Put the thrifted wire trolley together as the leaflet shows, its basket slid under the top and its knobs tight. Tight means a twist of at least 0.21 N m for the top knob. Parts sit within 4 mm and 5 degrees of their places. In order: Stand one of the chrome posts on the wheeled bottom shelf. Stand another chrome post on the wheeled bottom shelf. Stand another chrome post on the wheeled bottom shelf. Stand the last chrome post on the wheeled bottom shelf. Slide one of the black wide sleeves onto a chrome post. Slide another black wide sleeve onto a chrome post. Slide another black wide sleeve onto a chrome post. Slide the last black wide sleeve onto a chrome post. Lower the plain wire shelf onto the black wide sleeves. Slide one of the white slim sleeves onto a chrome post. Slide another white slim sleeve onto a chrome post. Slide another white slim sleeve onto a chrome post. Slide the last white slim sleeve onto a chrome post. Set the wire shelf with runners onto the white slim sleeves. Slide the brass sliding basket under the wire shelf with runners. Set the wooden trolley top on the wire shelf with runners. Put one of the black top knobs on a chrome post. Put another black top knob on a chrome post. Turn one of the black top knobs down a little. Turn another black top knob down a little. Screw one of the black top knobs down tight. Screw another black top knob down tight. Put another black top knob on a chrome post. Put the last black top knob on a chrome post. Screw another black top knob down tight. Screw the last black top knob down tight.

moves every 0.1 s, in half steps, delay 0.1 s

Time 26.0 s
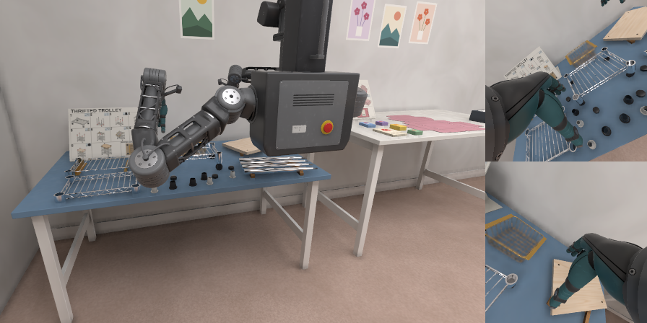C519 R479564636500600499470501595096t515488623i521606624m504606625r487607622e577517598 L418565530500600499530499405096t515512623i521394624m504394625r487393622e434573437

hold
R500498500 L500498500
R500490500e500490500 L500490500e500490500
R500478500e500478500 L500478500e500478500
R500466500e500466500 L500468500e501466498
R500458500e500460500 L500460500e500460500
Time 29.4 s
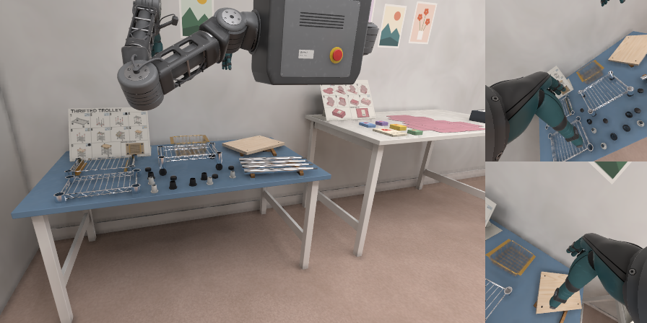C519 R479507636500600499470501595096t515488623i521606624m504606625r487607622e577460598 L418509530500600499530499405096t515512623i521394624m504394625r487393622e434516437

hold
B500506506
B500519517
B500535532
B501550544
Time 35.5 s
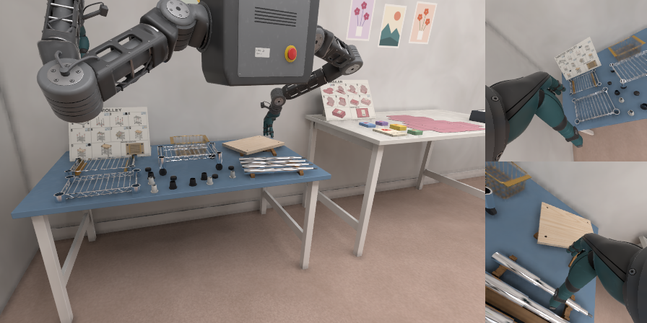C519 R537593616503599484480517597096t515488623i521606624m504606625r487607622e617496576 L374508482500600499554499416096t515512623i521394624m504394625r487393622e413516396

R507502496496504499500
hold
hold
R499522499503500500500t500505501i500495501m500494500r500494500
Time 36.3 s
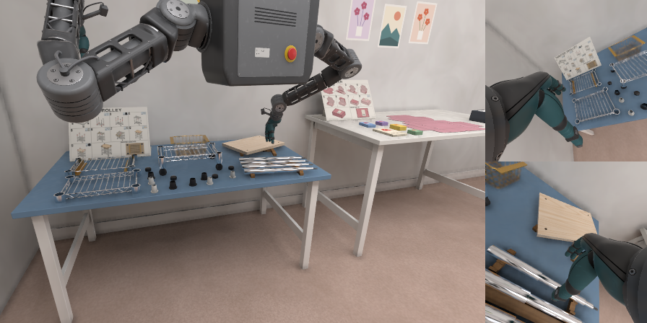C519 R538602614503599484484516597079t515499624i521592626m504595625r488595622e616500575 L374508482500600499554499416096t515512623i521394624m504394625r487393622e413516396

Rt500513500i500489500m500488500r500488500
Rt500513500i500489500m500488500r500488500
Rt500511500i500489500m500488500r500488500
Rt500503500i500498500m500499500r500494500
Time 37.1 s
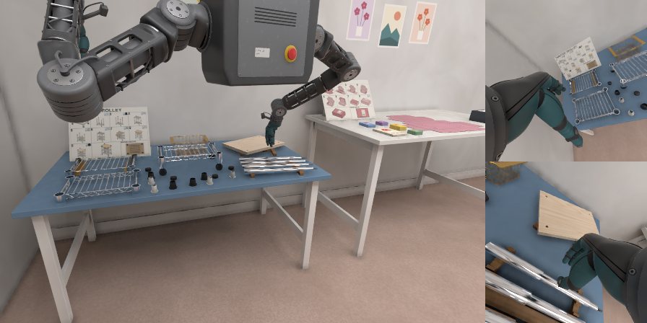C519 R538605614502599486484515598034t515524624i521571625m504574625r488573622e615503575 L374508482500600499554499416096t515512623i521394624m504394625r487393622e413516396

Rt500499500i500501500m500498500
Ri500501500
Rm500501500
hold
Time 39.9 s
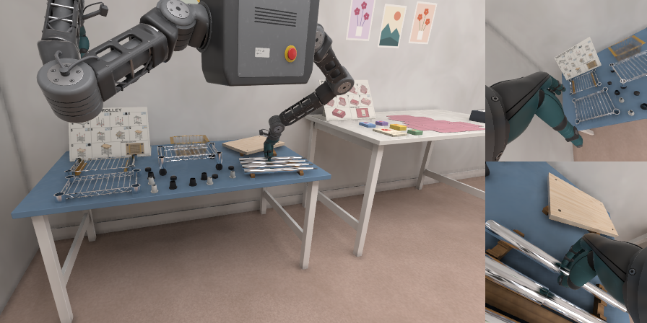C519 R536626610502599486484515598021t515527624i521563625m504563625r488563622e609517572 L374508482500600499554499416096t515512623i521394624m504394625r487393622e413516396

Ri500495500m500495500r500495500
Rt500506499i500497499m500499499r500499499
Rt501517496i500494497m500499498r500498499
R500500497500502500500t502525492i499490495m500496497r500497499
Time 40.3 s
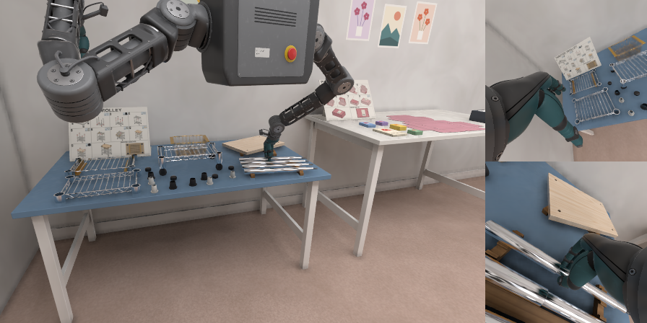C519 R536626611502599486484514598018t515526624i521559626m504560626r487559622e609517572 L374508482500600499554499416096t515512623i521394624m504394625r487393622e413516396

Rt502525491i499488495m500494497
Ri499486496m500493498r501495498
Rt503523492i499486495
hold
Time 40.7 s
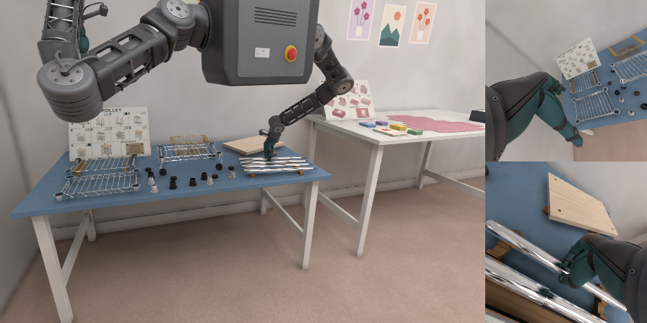C519 R536626610502599486484515598015t515530624i521560625m504561625r487561622e609518572 L374508482500600499554499416096t515512623i521394624m504394625r487393622e413516396

Rm501493497
hold
R500494500
R499484499
R499460499
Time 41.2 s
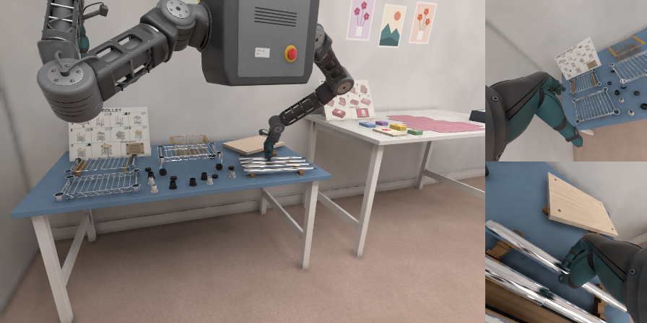C519 R536625610502599486484515598015t515530624i520560625m504560625r488560622e609517572 L374508482500600499554499416096t515512623i521394624m504394625r487393622e413516396

R499438499t502523492r500497499
R497414500503500500500
R492402500504498499500
R469402500507490496500
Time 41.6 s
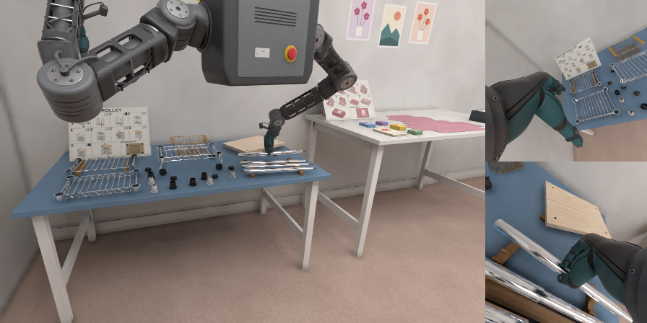C519 R536615610502599486484514598015t517530624i520560625m504559625r488558621e612511573 L374508482500600499554499416096t515512623i521394624m504394625r487393622e413516396

R442410501511482492500t499523492m500495498r500499500
R408422497516472488500
R388428497521464485500
R377432497526460483500
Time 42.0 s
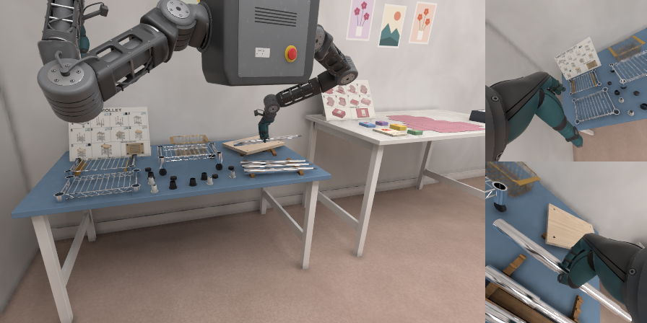C519 R526597610509599495474507596015t516530624i520560625m504560625r487558621e612508575 L374508482500600499554499416096t515512623i521394624m504394625r487393622e413516396

R377434497527460482500
R376436495527460482500e412554530
R377436497527460482500
R377438500527460482500
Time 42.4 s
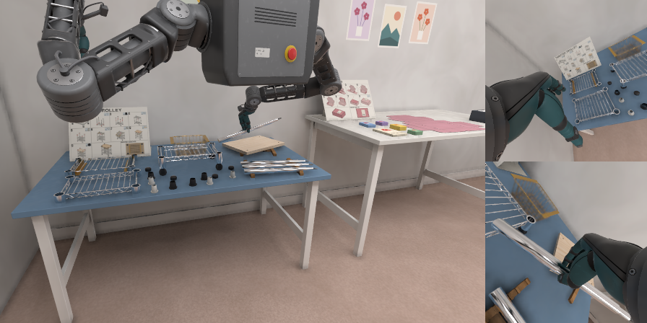C519 R502583610519597517448495586015t516530624i520560625m504560625r487559621e597521580 L374508482500600499554499416096t515512623i521394624m504394625r487393622e413516396

R377442499526460483500
R373452501524462485500
R368460505524464485500e388510525
R367470506523464483500e385502522
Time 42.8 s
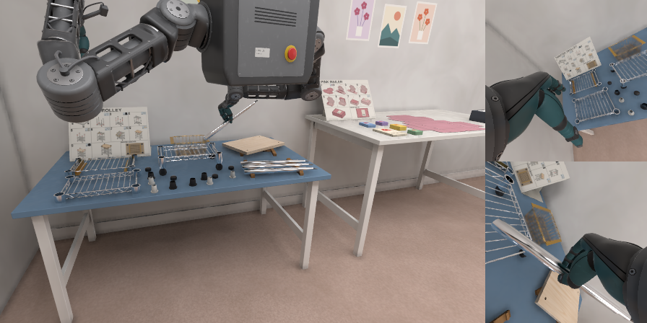C519 R478572611522589540426488567015t516530624i520560625m504560625r487559621e577527586 L374508482500600499554499416096t515512623i521394624m504394625r487393622e413516396

R367474509521464485500t499523492r500498499e388494517
R367478509520464486500e392490510
R367478509523466486500e394484505
R367482506524464485500e395480501
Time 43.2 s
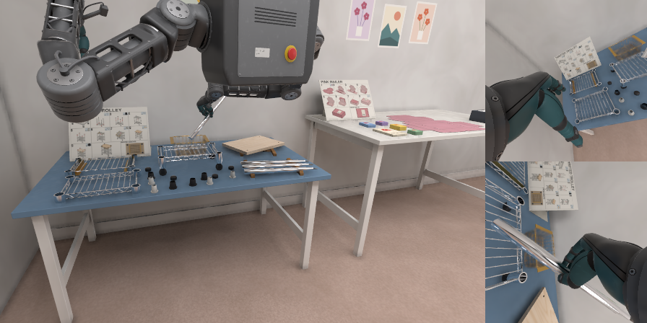C519 R451566613520579559411489545015t516530624i520560625m504560625r487559621e554527589 L374508482500600499554499416096t515512623i521394624m504394625r487393622e413516396

R366484505526460483500e398474496
R367490501527454482500e404470490
R367494498531450481500e407468484
R369502494533446479500t498523492e408466480
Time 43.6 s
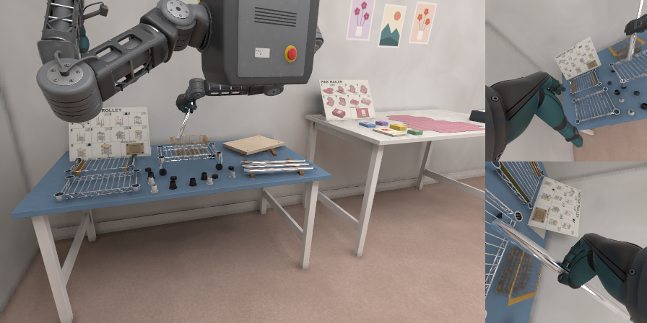C519 R424562615510564576402494518015t516530624i520560625m504560625r487559621e533522588 L374508482500600499554499416096t515512623i521394624m504394625r487393622e413516396

R369502494534446478500
R373502495531446478500
R384502495530450479500
R411502497523462483500
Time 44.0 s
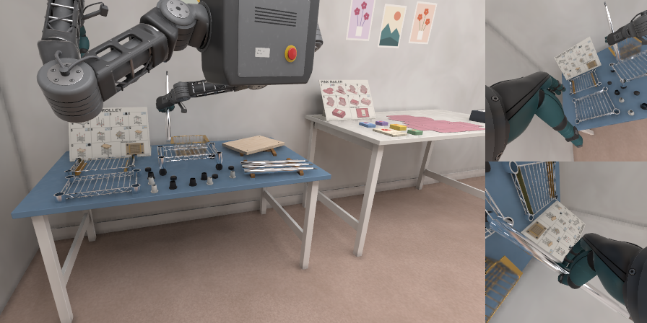C519 R397561614488544589402510482015t515530624i520560625m504560625r487559621e514515583 L374508482500600499554499416096t515512623i521394624m504394625r487393622e413516396

R441504496514474489500
R472504500506486494500
hold
R500500503
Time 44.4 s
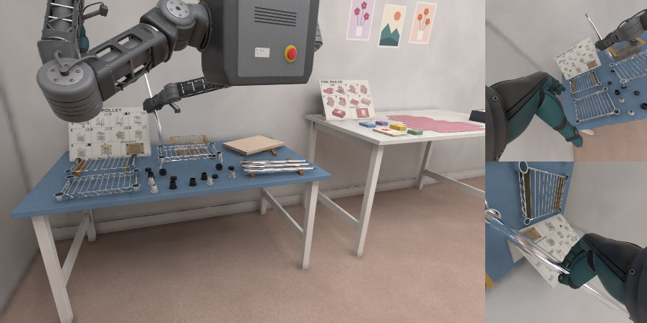C519 R382561613474534590409522465015t515530624i520560625m504560625r487559621e503511576 L374508481500600499554499416096t515512623i521394624m504394625r487393622e413516396

hold
hold
hold
hold
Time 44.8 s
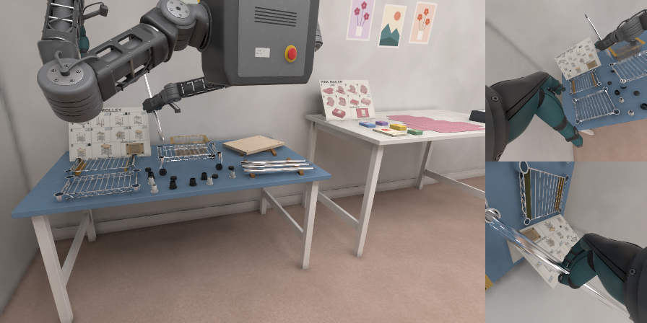C519 R382561613473534590409522465015t515530624i520560625m504560625r487559621e503511576 L374508482500600499554499416096t515512623i521394624m504394625r487393622e413516396

R499500501500498500500
R497498500501494499500
R494498500501488496500
R492496497502484493500t497523492i501486495
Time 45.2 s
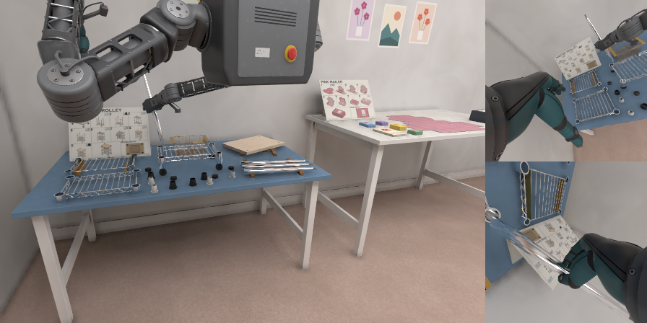C519 R382561613471534589410522462015t515530624i520560625m504560625r487559621e503510576 L374508481500600499554499416096t515512623i521394624m504394625r487393622e413516396

R490496498502480493500
R490496496500480494500e503492509
R493496496500484494500e503496506
R494498494500488497500e503494506
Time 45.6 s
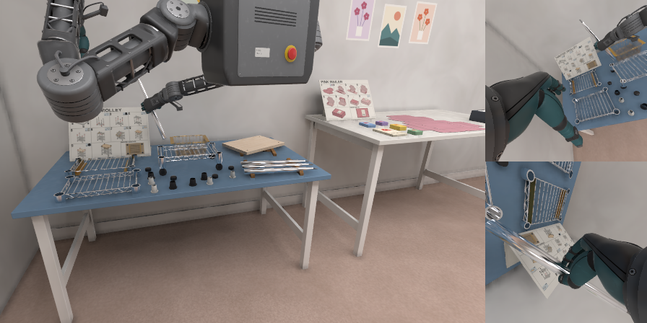C519 R380561612461535585417526451015t515530624i522560625m504560625r487560622e504508578 L374508482500600499554499416096t515512623i521394624m504394625r487393622e413516396

Re499494504
hold
hold
hold
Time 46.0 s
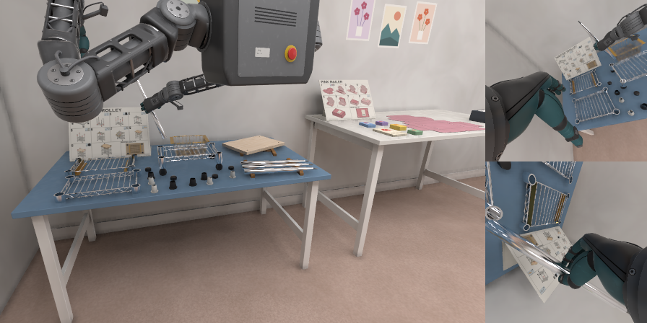C519 R379560612458535584419527448015t515530624i522560625m504560625r487560622e504507578 L374508482500600499554499416096t515512623i521394624m504394625r487393622e413516396

hold
R499496501499502504500
R497494500497504508500
Rt499523491i498487495r501497499
R500496500499500504500
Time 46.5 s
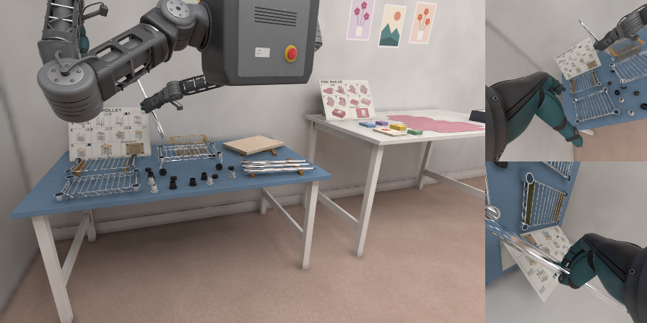C519 R379560612458535584418524449015t515530624i522560625m504560625r487560622e504508578 L374508482500600499554499416096t515512623i521394624m504394625r487393622e413516396

hold
R500498503500500500500
hold
hold
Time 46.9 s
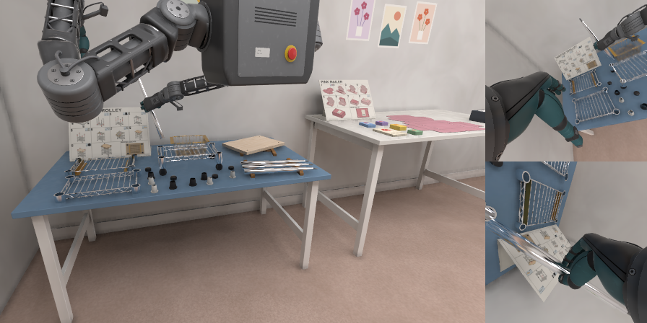C519 R379560612458535584417523449015t515530624i521560625m504560625r488560622e505509578 L374508482500600499554499416096t515512623i521394624m504394625r487393622e413516396

R499506496
R496516493
R495528486501498499500
R493534484
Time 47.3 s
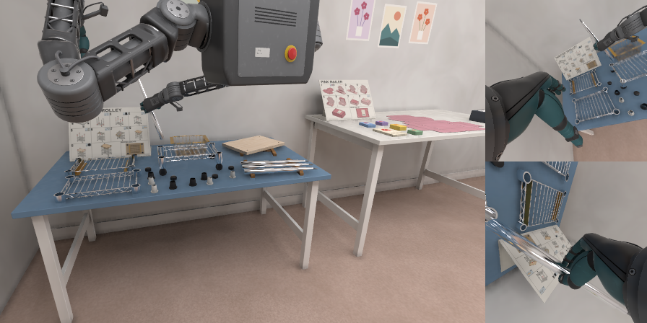C519 R379561611458535584417523449015t515530624i521560625m504560625r488560622e504510577 L374508482500600499554499416096t515512623i521394624m504394625r487393622e413516396

R492534489
R489532497
R487524501t500523493i500486495
R487516504
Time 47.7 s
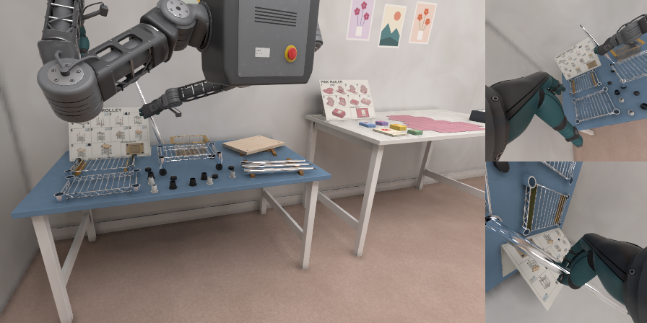C519 R377568609458534584418524449015t515530624i521560625m504560625r488560622e501513572 L374508482500600499554499416096t515512623i521394624m504394625r487393622e413516396

R491510506501500501500
R496506501501500504500
R507504496507500510500
R519498490511500517500
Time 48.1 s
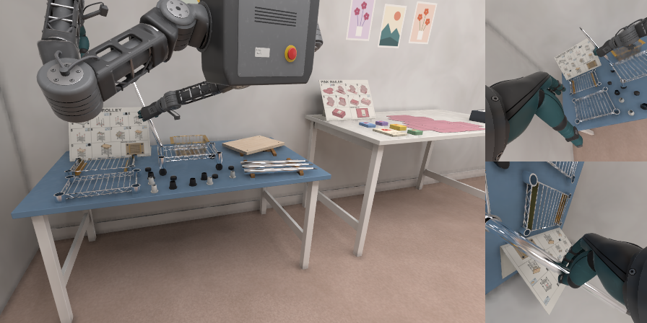C519 R375571610457533584417523449015t515530624i522560625m504560625r488560622e498514567 L374508482500600499554499416096t515512623i521394624m504394625r487393622e413516396

R529496486514500523500e558556519
R531492484514500526500e556550518
R533494482517500526500e554544512
R534496481517500526500e548538506
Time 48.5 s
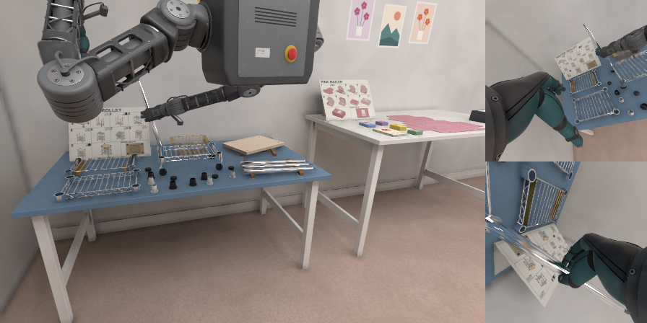C519 R380570607454521586415515450015t515530624i522560625m504560625r488560622e507524570 L374509482500600499554499416096t515512623i521394624m504394625r487393622e413516396

R536498479515498524500
R533500479514498523500
R527500485511498517500
R517500489507500513500
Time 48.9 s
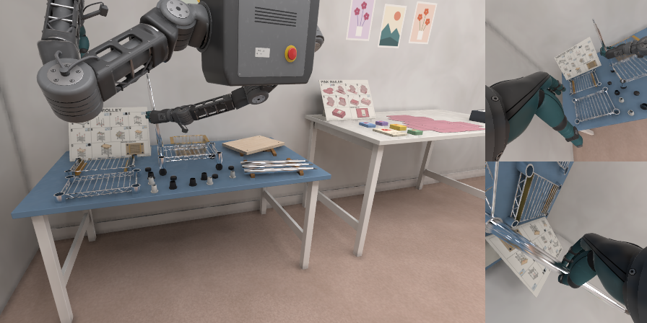C519 R387569604451505587413506451015t515530624i522560625m504560625r488560622e516531571 L374508482500600499554499416096t515512623i521394624m504394625r487393622e413516396

R507498496
R501500499501500501500t500523491
hold
hold
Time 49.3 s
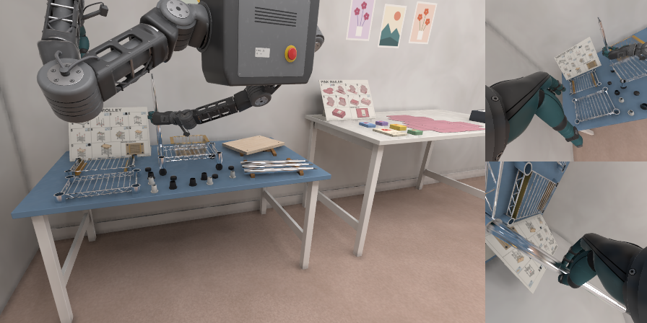C519 R389569602451500587413502451015t515530624i522560625m504560625r488560622e518532571 L374508482500600499554499416096t515512623i521394624m504394625r487393622e413516396

hold
R500504500
R501508499
R503518497
